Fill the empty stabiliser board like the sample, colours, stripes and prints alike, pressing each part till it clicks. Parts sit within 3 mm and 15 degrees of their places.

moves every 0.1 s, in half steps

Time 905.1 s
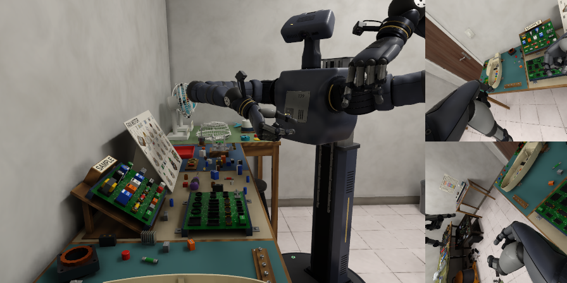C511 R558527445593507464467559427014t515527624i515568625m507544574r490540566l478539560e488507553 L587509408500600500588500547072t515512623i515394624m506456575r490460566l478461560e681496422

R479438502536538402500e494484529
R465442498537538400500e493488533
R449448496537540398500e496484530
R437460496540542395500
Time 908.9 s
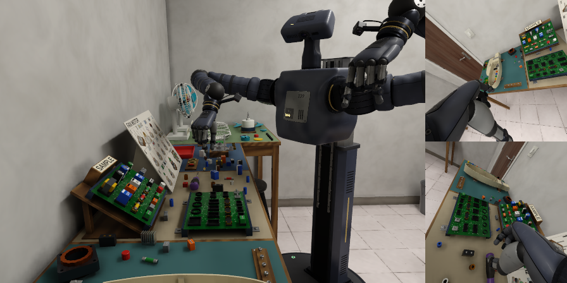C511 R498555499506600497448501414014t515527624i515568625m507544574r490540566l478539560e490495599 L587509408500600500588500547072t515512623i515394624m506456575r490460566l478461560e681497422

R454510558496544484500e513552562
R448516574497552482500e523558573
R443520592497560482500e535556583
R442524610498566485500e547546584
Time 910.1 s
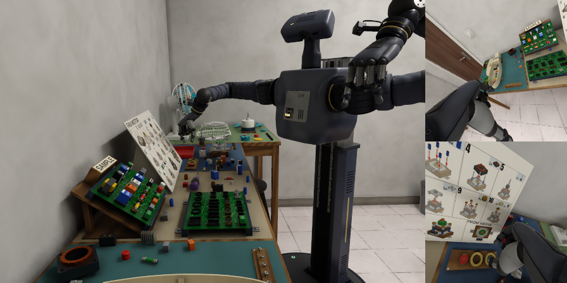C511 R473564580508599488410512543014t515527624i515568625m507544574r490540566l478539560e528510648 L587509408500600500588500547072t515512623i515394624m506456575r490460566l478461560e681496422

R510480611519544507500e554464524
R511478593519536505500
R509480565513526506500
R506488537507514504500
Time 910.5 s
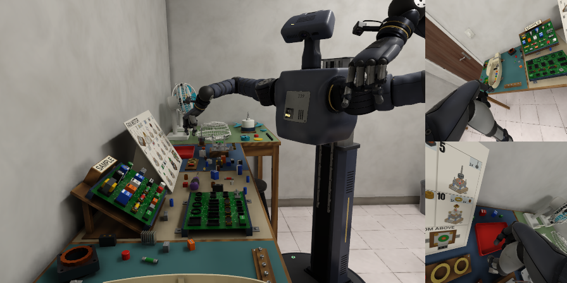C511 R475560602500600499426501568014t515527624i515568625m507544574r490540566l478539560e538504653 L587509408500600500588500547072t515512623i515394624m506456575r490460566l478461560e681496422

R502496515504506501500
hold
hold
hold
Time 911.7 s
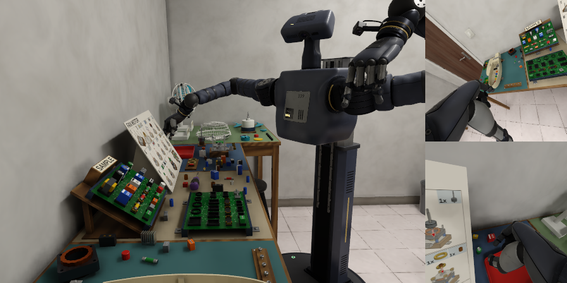C511 R444567607476594474427500569012t515528624i515566625m507544574r490540566l478539560e536505652 L587509408500600500588500547072t515512623i515394624m506456575r490460566l478461560e681496422

R460582507479500521500
R481580507482500520500l501500500
R495564503485500515500
R500544500489500509500
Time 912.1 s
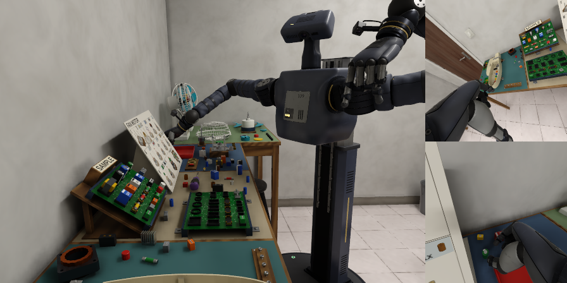C511 R439581608466587464427500568013t515527625i515566626m507544575r490540566l479539560e534507651 L587509408500600500588500547072t515512623i515394624m506456575r490460566l478461560e681496422

R500524500
hold
R500500500499500502500
hold
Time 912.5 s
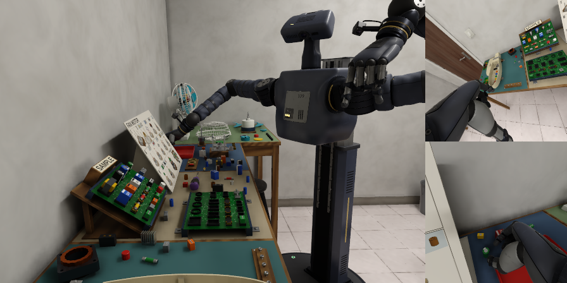C511 R439584608464585461427500569013t515527625i515566626m507544575r490540566l479539560e533507651 L587509408500600500588500547072t515512623i515394624m506456575r490460566l478461560e681496422

hold
R489516487
R480530474t500505500i500495500
R483526479t500506500i501494500
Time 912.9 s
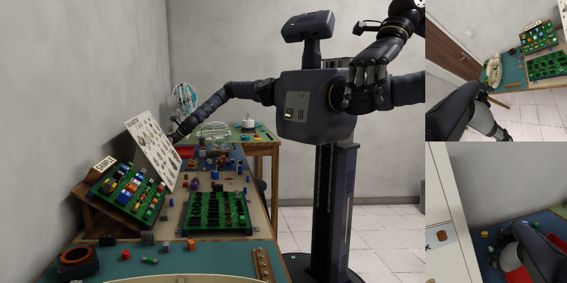C511 R436588604464585461427500568010t515529625i515564626m507544575r490540566l479539560e529510649 L587509408500600500588500547072t515512623i515394624m506456575r490460566l478461560e681496422

R492512491t500506500i501494500
Rt500506500i501494500
R502500501t500503499i500496499r500500499l500500499
Rt500507497i501492497m500500498r500500498l500500498
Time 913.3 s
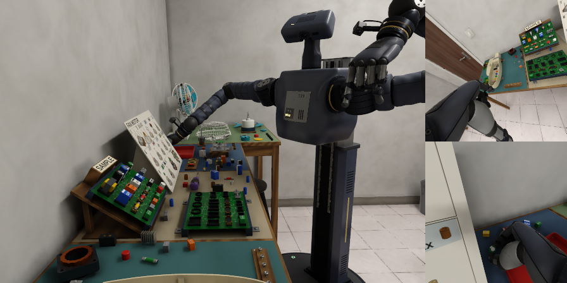C511 R436589604464585461427500569006t515532625i516561626m507544575r490540566l479539560e528511648 L588509408500600500588500547072t515512623i515394624m506456575r490460566l478461560e681496422

Rt501512496i502488496m500500497r500500497l500500497
R500498500i502489496m500500497r500500497
R500478500t501510497i501491497m500500497r500500497l501500497
R500454500t501509497i501492497m500500497r500500497
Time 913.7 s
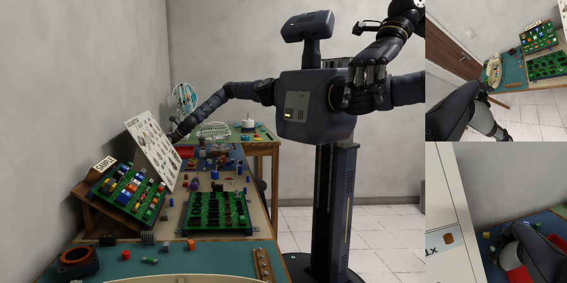C511 R436586604464585462427500569005t515532624i516560625m507544571r490540562l479539556e529511649 L587509408500600500588500547072t515512623i515394624m506456575r490460566l478461560e681496422

R500428500t501508498m500500497r500500497l501501498
R500406500m500500497r500500497l500500498
R500396500i501493498m500500497l500500498
R500394500500498500500m500500497r500501497l500500498
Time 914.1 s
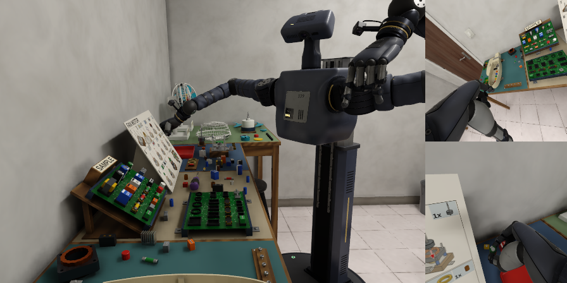C511 R436565604464585462427500569005t515532624i516560625m507544567r490540559l479540554e534506651 L587509408500600500588500547072t515512623i515394624m506456575r490460566l478461560e681496422

R501398498501486498500m500500497l500501498
R501404498501474498500
R506410493501468498500e526494510
R515418485502464499500t500507498r499502500l500501500e523500509
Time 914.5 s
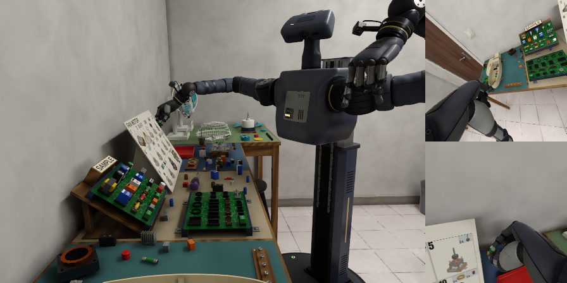C511 R437544602473586456415500553005t515532624i516560625m507544565r490541557l479541552e540503653 L587509408500600500588500547072t515512623i515394624m506456575r490460566l478461560e681496422

R530440467502462501500
R545466451502462499500
R554486441502462499500
R557496437502462499500
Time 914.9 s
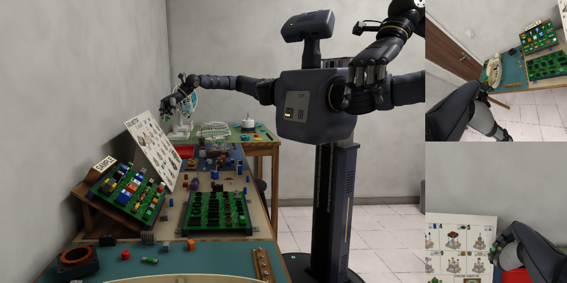C511 R447537593485587452405500530005t515532624i516560625m507544565r490543557l478541552e544502654 L587509408500600500588500547072t515512623i515394624m506456575r490460566l478461560e681496422

R557500437502462499500
R555500437502464501500
R556500435502464501500
R555500432501462498500
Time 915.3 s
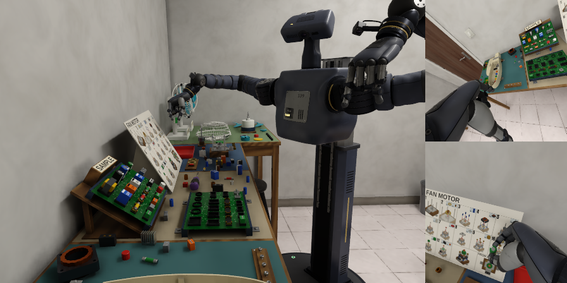C511 R462537577501588452400500498005t515532624i516560625m507544565r490543557l478541552e546502655 L587509408500600500588500547072t515512623i515394624m506456575r490460566l478461560e681496422

R553500432501462498500
R551500431502464501500
R551500429502464501500
R549500429502462501500
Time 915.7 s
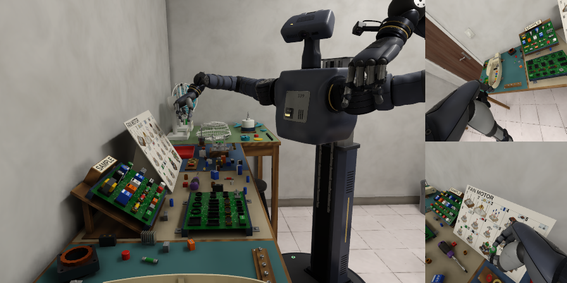C511 R474537561514589456405500470005t515532624i516560625m507544565r490543557l478541552e542503654 L587509408500600500588500547072t515512623i515394624m506456575r490460566l478461560e681496422

R546500426502462501500
R545500423502464501500
R541500422502464501500
R537500421502464501500
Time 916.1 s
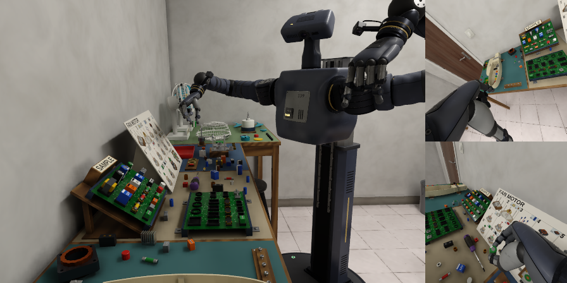C511 R484537545525590463417500444005t515532624i516560625m507544565r490543557l478541552e529508649 L587509408500600500588500547072t515512623i515394624m506456575r490460566l478461560e681496422

R534498418502464501500
R530500417502462501500
R524500415500462500500e419526435
R521498412499464502500
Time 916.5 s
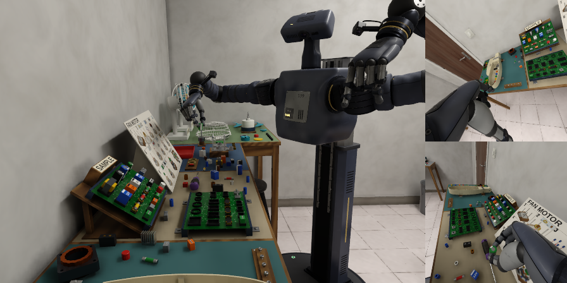C511 R491537526534590472436500423005t515532624i516560625m507544565r490543557l478541552e511515636 L587509408500600500588500547072t515512623i515394624m506456575r490460566l478461560e681496422

R516498413501464502500
R513500412501464502500
R507502410499464502500
R503504409499464502500
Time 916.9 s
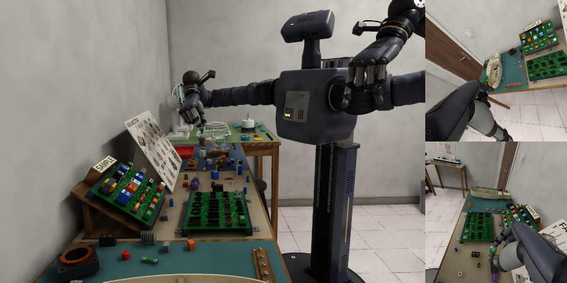C511 R494537507539591484461500408005t515532624i516560625m507544565r490543557l478541552e496520615 L587509408500600500588500547072t515512623i515394624m506456575r490460566l478461560e681496422

R498510412501464502500
R494516413501464504500t502507498
R491528416499464504500e474514401
R491540423499466502500e483514406
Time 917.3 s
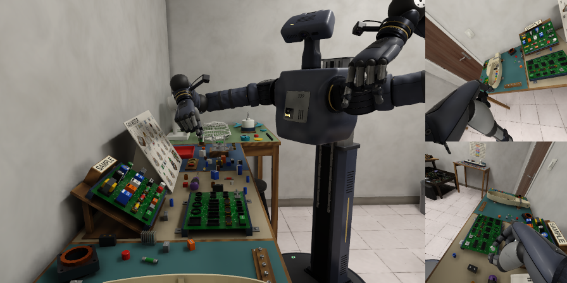C511 R492543488540592496488500401005t516532624i516560625m507544565r490543557l478541552e487523592 L587509408500600500588500547072t515512623i515394624m506456575r490460566l478461560e681496422

R489550430499466502500
R490562439499464504500
R491572452499464504500
R494578461499464504500
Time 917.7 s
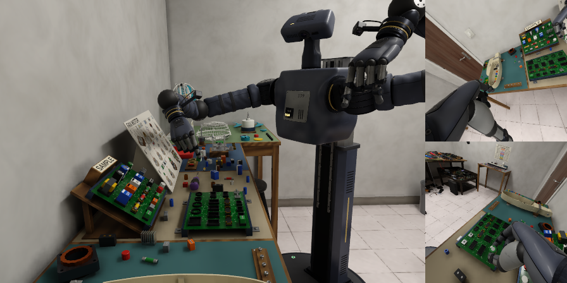C511 R490557476538592507516500401005t516532624i516560625m507544565r490543557l478541552e487529572 L587509408500600500588500547072t515512623i515394624m506456575r490460566l478461560e681496422

R496580472499464504500
R497582480499464504500
R499574487497468503500
R500560494499474502500
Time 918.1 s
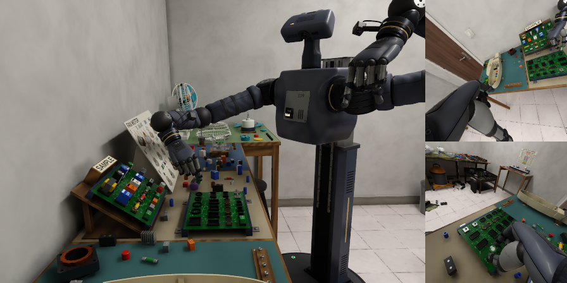C511 R490574472534593515541500409005t516532624i516560625m507544565r490543557l478541552e490536559 L587509408500600500588500547072t515512623i515394624m506456575r490460566l478461560e681496422

R499544498499482502500
R501530498499488502500t500507498e504502485
R500514500499494502500
hold
